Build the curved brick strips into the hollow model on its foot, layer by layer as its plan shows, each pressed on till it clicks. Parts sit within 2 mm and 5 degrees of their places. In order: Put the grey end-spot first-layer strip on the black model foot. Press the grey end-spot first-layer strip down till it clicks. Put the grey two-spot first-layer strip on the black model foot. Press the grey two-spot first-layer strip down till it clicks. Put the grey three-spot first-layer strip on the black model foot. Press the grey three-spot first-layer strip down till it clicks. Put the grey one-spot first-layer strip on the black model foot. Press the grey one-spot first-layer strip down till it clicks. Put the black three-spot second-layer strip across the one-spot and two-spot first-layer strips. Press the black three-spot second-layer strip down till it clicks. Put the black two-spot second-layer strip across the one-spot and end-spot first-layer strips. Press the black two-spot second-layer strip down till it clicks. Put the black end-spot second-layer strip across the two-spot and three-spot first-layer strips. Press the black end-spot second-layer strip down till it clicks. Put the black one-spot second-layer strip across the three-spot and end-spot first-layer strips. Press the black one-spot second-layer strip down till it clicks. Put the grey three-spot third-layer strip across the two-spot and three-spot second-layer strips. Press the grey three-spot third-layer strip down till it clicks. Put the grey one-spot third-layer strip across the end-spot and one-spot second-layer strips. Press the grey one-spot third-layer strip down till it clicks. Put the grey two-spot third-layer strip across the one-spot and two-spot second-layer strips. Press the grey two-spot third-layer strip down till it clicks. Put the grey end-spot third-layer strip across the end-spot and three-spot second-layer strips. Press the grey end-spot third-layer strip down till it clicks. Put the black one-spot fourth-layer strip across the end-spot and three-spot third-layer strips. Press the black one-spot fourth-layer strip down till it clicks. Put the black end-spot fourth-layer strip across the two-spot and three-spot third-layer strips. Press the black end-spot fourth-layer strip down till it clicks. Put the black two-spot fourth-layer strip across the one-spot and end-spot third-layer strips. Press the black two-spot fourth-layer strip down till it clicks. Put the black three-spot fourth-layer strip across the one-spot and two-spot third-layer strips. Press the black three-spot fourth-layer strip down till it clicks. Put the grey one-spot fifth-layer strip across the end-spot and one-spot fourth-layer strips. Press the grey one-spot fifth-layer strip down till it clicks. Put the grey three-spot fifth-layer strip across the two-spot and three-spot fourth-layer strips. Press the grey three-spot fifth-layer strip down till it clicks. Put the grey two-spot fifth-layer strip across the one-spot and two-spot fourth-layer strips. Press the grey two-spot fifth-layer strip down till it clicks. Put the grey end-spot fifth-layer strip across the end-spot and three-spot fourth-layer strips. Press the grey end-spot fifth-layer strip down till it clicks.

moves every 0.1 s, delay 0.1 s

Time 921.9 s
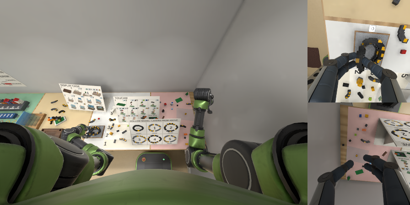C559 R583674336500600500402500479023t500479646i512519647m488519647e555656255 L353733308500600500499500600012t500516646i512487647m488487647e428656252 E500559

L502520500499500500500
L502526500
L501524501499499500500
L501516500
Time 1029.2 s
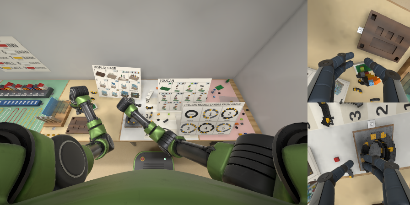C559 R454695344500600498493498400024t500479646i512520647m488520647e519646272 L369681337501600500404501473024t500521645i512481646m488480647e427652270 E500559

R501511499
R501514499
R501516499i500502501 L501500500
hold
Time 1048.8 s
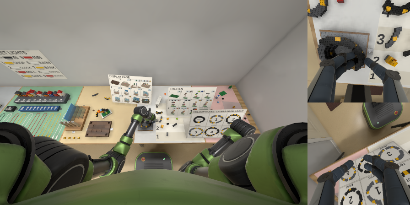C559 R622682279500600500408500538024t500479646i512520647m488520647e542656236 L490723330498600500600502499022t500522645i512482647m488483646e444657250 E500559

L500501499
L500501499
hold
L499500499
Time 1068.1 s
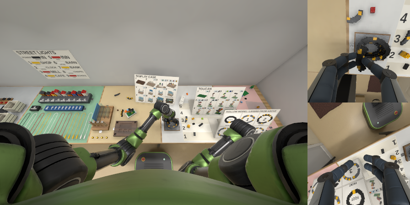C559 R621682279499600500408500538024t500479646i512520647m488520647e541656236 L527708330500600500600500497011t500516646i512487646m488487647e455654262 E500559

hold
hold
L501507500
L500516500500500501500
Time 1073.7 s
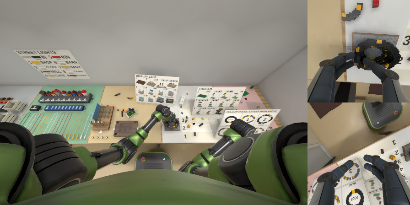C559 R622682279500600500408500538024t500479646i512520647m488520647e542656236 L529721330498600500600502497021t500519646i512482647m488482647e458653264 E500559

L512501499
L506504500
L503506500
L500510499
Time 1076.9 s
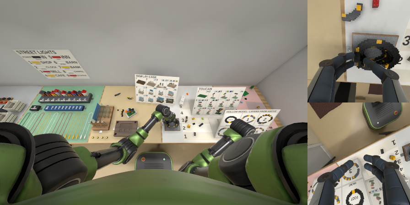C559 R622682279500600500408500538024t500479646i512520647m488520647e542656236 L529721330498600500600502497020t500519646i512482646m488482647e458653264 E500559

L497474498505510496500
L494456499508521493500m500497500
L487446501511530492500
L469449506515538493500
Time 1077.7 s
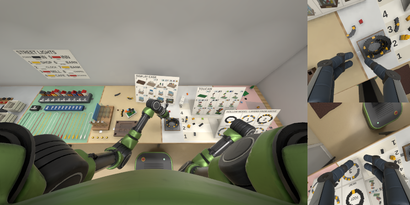C559 R622682279500600500408500538024t500479646i512520647m488520647e542656236 L516700334514597520584499445027t500522646i512479646m488479647e450656258 E500559

L422500517527542511500
L423501516527540516500
L424501516527538520500
L425501517524536525500
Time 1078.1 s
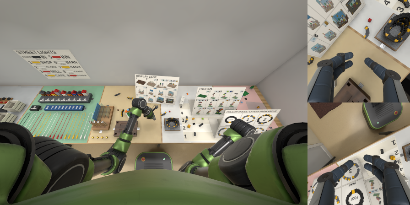C559 R622682279500600500408500538024t500479646i512520647m488520647e542656236 L491699341520589541548527417027t500522646i512479646m488479647e444657252 E500559

L424501517520535530500
L424501518515534534500
L423501519510534537500
L423500519503534538500
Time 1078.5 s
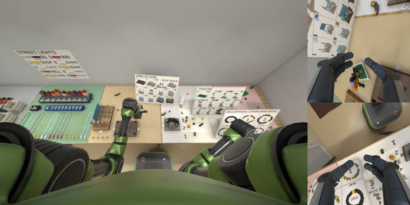C559 R622682279500600500408500538024t500479646i512520647m488520647e542656236 L467699347515582555501556417027t500522646i512479646m488479647e442657247 E500559

L424500520497535537500
L425499520489535534500
L426500521483536531500
L428507520478537526500
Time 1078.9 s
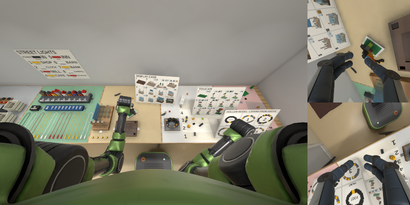C559 R622682279500600500408500538024t500479646i512520647m488520647e542656236 L442699354504585552448546428027t500522646i512479646m488479647e442657252 E500559

L433519519476539521500
L448538514475541515500
L466554509475542510500
L482560504477539506500
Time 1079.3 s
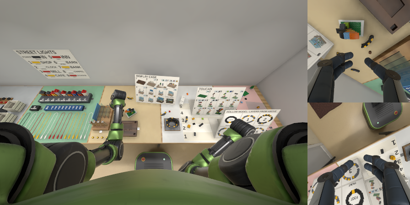C559 R622682279500600500408500538024t500479646i512520647m488520647e542656236 L421704360499596529413513452027t500522646i512479646m488479647e441654266 E500559

L492556502481534503500
L497544501486527500500
L499533500490520499500
L500519499
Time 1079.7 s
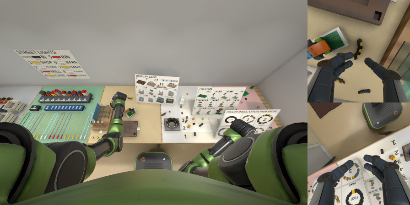C559 R622681279500600500408500538024t500479646i512520647m488520647e542656236 L416723361501600505401502488027t500522646i512479646m488479647e440652275 E500559

L500509499
L500503499500502500500
hold
hold
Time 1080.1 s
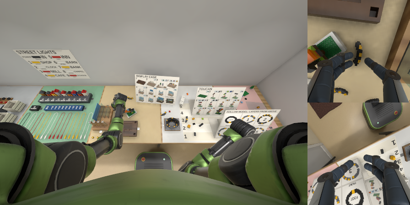C559 R622682279500600500408500538024t500479646i512520647m488520647e542656236 L416728360503600500400503498027t500522646i512479646m488479647e439651277 E500559

hold
hold
L500507499
L500514499500499501500
L500519499
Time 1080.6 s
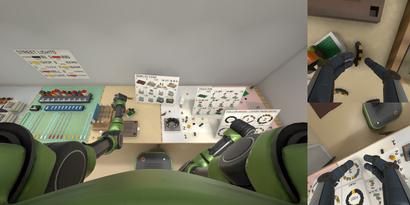C559 R622682279500600500408500538024t500479646i512520647m488520647e542656236 L416729360503600500400503499027t500522646i512479646m488479647e439651277 E500559

L501519499
L501516499
L500512499
L500507499
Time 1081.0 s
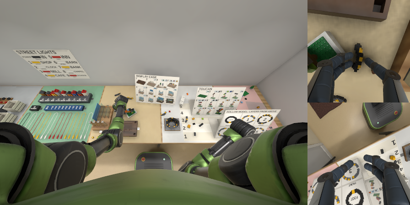C559 R622682279500600500408500538024t500479646i512520647m488520647e542656236 L417735360502600500400502498027t500522646i512479646m488479647e439650279 E500559

hold
hold
hold
Lt500495500i500503501m500505500
Lt500494500i500504501
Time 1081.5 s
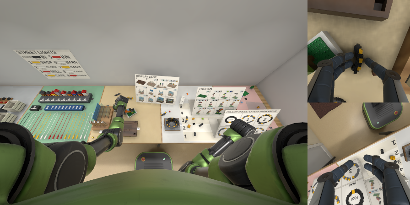C559 R622682279500600500408500538024t500479646i512520647m488520647e542656236 L417736361502600500400502498026t500522646i512480646m488479647e439650280 E500559

Lm500505500
Lt500494500i500506500m500506500
Lt500494500i500506500m500505500
Lt500496500i500506500m500506500
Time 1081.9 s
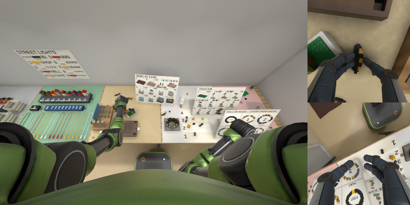C559 R622682279500600500408500538024t500479646i512520647m488520647e542656236 L417736361501600500400501498017t500518646i512484647m488484647e439650280 E500559

Lt500496498i500503499m500502499
Lt500493497i500505498m500503498
hold
L500503499i500504498
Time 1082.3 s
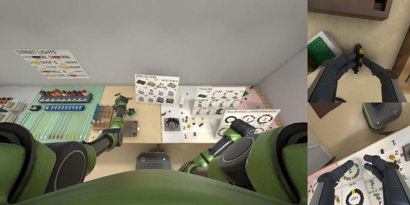C559 R622682279500600500408500538024t500479646i512520647m488520647e542656236 L417736361501600500400501498014t500517646i512486647m488486647e439650280 E500559

L500505499
hold
hold
hold
hold
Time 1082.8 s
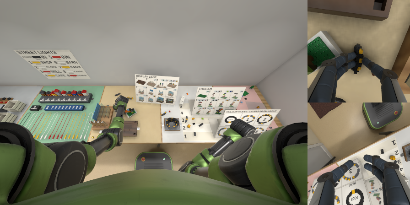C559 R622682280500600500408500538024t500479646i512520647m488520647e542656237 L416737361501600500400501498014t500516645i512485647m488486646e439650281 E500559

L501493499502500500500
L501479498505499500500
L501458498508496501500
L500440497511491501500
L502428496513486501500
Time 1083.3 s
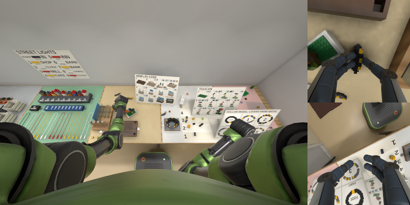C559 R622681279500600500408500538024t500479646i512520647m488520647e543656236 L417731360501600504400501497014t500516646i512485647m488486646e440651275 E500559

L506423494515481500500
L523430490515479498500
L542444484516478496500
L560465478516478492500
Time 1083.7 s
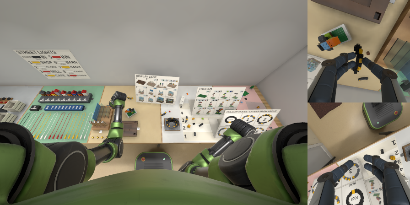C559 R622681279500600500408500538024t500479646i512520647m488520647e542656236 L419708360498598520402502479014t500516646i512485647m488486646e441654266 E500559

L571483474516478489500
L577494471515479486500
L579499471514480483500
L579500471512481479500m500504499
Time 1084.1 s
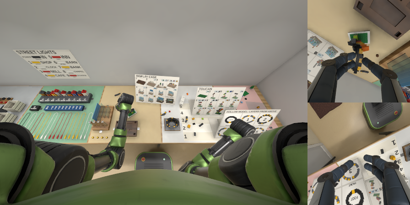C559 R622682279500600500408500538024t500479646i512520647m488520647e542656236 L440699353500593538411518457012t500515645i512485647m488486646e443656255 E500559

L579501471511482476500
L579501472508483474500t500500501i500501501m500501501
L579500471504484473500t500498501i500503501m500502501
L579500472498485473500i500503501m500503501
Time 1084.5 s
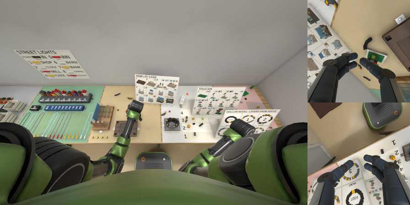C559 R622682279500600500408500538024t500479646i512520647m488520647e542656236 L466699344512585551429543444004t500511644i512489646m488490646e442657246 E500559

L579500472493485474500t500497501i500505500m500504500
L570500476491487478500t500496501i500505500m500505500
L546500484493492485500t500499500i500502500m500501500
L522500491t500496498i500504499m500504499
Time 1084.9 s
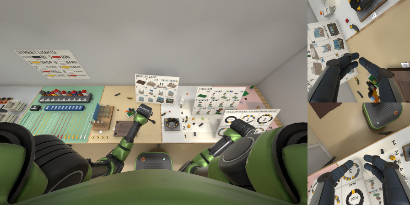C559 R622682279500600500408500538024t500479646i512520647m488520647e542656236 L492699336526581552454558432000t500508646i512494647m488493646e442657245 E500559

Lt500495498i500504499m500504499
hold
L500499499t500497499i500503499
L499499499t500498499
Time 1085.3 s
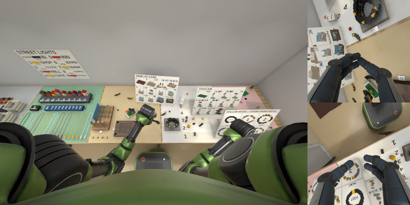C559 R622682279500600500408500538024t500479646i512520647m488520647e542656236 L497699334530581550460558429000t500505645i512496647m488496646e443657246 E500559

L496501501499496498500m500502499
L491505504497491495500
L484509508492482491500
L477513512488475487500
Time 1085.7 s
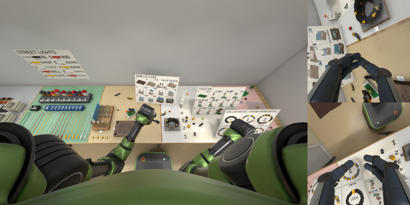C559 R622682279500600500408500538024t500479646i512520647m488520647e542656236 L496700334530581550464558427000t500505645i512496647m488496646e443657246 E500559

L472516515484467486500
L468518518481463485500
L467519519478460487500
L466519520477459489500
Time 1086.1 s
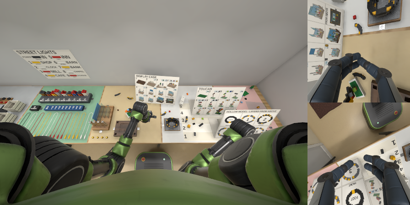C559 R622682279500600500408500538024t500479646i512520647m488520647e542656236 L488705339526585546499548412000t500505645i512496647m488496646e443657249 E500559

L467518520477458491500
L467518520477457493500
L467518519477456495500
L467519519478456497500
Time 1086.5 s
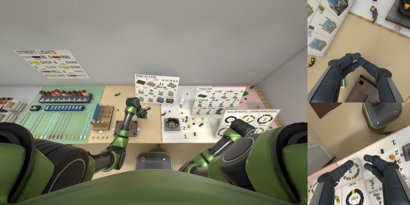C559 R622682279500600500408500538024t500479646i512520647m488520647e542656236 L477711346518593533545522414000t500505645i512496647m488496646e444656258 E500559

L468520519479455499500
L469521518481455501500
L473522516483458502500
L479522512486462503500
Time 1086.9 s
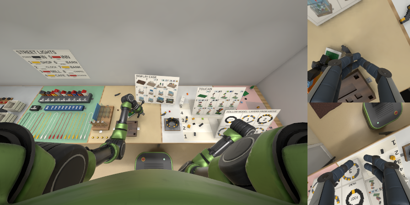C559 R622682279500600500408500538024t500479646i512520647m488520647e542656236 L467718352508599515583502444000t500505645i512496647m488496646e443654267 E500559

L485520508489470503500
L491516505492477503500
L495511502495485502500
hold
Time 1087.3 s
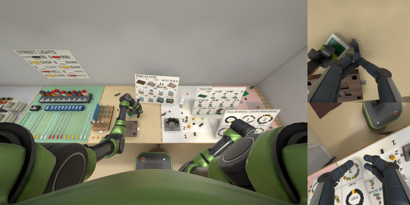C559 R622682279500600500408500538024t500479646i512520647m488520647e542656236 L461725355501600502598499479000t500505645i512496647m488496646e442652273 E500559

hold
hold
L500500499
hold
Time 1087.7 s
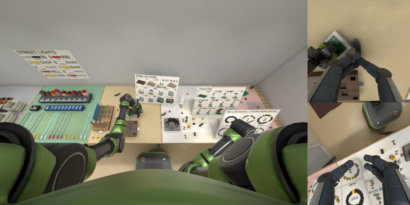C559 R622682279500600500408500538024t500479646i512520647m488520647e542656236 L460727356500600500599500486000t500505645i512496647m488496646e442652274 E500559

L500502499
L500508499
L501515498
L501518498
L501518497
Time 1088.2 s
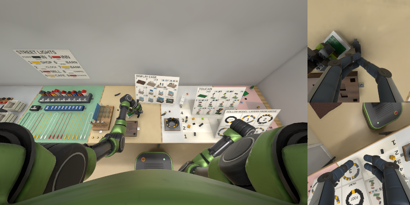C559 R622682279500600500408500538024t500479646i512520647m488520647e542656236 L460729356500600500599500486000t500505645i512496647m488496646e442652274 E500559

L501514498501500500500
L501510498
L503505499
L507503498
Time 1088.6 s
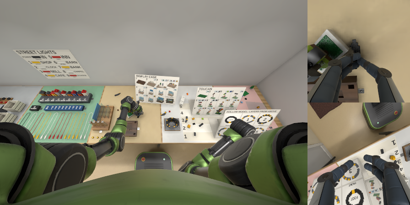C559 R622682279500600500408500538024t500479646i512520647m488520647e542656236 L461734355500600500599500486000t500505645i512496646m488496646e442652275 E500559

L512503498
L516503497
L520502497
L522500498
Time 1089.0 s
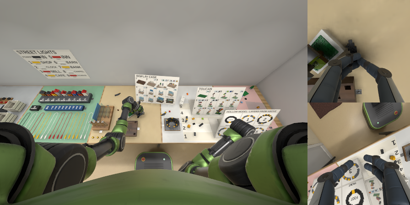C559 R622682279500600500408500538024t500479646i512520647m488520647e542656236 L464735355500600500599500486000t500505645i512496646m488496646e443652275 E500559

L523499498
L523499497
L520499497
L516499498
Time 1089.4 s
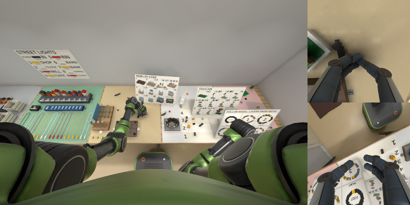C559 R622682279500600500408500538024t500479646i512520647m488520647e542656236 L471735354500600500599500486000t500505645i512496646m488496646e445652275 E500559

L511499499
L507499499
L504497499
L501494499
